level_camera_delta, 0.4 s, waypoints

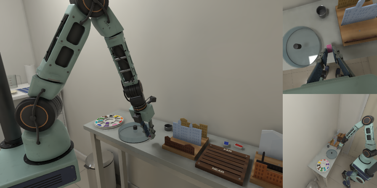R 23 435 771, 22 92 31, 82 -1 -57, 21. Base. Camera 504, -1 28 96, 100 4 0

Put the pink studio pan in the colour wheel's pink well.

R464458539501474501494 B500500500
